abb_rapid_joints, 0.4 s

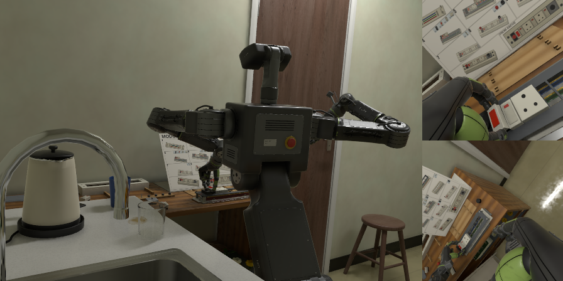R joints 96 126 -71 129 -45 79 -93, 238 -332 349, 14 95 -29, 50 -32 -81, 96, tips 15 -12 123, 21 106 124, 4 106 125, -13 107 122, -28 104 102. L joints 87 21 -118 126 37 -88 127, 380 50 61, 2 -3 -100, -98 -18 -1, 38, tips 16 -20 124, 23 -73 125, 6 -73 125, -10 -43 56, -22 -42 51. Torso joints 451. Base. Camera -1300 798 534, 91 -40 -14, -39 -92 6
T_ROB_R: MoveAbsJ [95.7,125.5,-71.4,129.3,-45.4,78.9,-93.4], vmax, fine, tool0;
T_ROB_R: g_MoveTo 96.0;
T_ROB_R: Set_thumb [15.0,-12.1,123.1];
T_ROB_R: Set_index [21.1,105.7,124.2];
T_ROB_R: Set_middle [4.0,106.4,125.3];
T_ROB_R: Set_ring [-12.5,106.7,121.6];
T_ROB_R: Set_little [-28.1,104.4,102.2];
T_ROB_L: MoveAbsJ [87.5,20.7,-117.5,125.7,37.5,-88.5,126.8], vmax, fine, tool0;
T_ROB_L: g_MoveTo 38.5;
T_ROB_L: Set_thumb [16.2,-19.8,124.1];
T_ROB_L: Set_index [23.1,-73.4,124.9];
T_ROB_L: Set_middle [5.5,-73.1,125.5];
T_ROB_L: Set_ring [-10.1,-43.2,55.7];
T_ROB_L: Set_little [-21.9,-41.6,50.7];
Set_torso [451.0];
Set_base [0.0,0.0,0.0];

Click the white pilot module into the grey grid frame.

T_ROB_R: MoveAbsJ [95.7,125.3,-71.3,129.2,-45.4,78.9,-93.3], vmax, fine, tool0;
T_ROB_R: Set_thumb [14.9,-12.0,123.1];
T_ROB_R: Set_index [21.1,105.6,124.2];
T_ROB_R: Set_middle [3.9,106.3,125.3];
T_ROB_R: Set_ring [-12.6,106.7,121.6];
T_ROB_R: Set_little [-28.2,104.3,102.2];
T_ROB_L: MoveAbsJ [85.6,19.8,-119.8,123.5,35.1,-87.0,127.7], vmax, fine, tool0;
T_ROB_L: g_MoveTo 23.9;
T_ROB_L: Set_thumb [18.8,-58.8,110.0];
T_ROB_L: Set_index [21.5,-53.1,119.3];
T_ROB_L: Set_middle [6.0,-54.2,117.8];
T_ROB_L: Set_ring [-10.2,-43.5,55.6];
T_ROB_L: Set_little [-21.1,-40.8,51.4];
Set_base [0.0,-0.2,0.0];
